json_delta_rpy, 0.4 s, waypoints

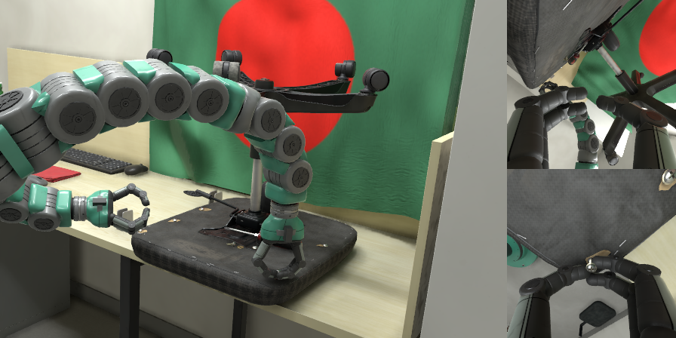R 647 -590 70, 0 0 -100, 60 -80 0, 0, tips 0 -10 129, 12 8 132, -12 0 127. L 681 -235 152, 58 -82 1, 58 42 70, 11, tips 0 15 130, 12 -13 131, -12 -14 131. Camera -406 -931 591, 90 36 -25, 39 -92 7

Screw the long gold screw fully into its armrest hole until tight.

{"right": {"position": {"x": -0.7, "y": 4.7, "z": 1.8}, "rotation": {"roll": 0.2, "pitch": -0.5, "yaw": -55.2}, "thumb": {"thumb_x": 0.0, "thumb_y": 7.4, "thumb_z": -4.6}, "index": {"index_x": 0.0, "index_y": -8.3, "index_z": -5.2}, "middle": {"middle_x": 0.0, "middle_y": -1.0, "middle_z": -0.5}}, "left": {"position": {"x": 0.0, "y": 0.1, "z": 0.1}, "thumb": {"thumb_x": 0.0, "thumb_y": 0.1, "thumb_z": 0.0}, "index": {"index_x": 0.0, "index_y": -0.3, "index_z": 0.1}, "middle": {"middle_x": 0.0, "middle_y": -0.1, "middle_z": -0.1}}}
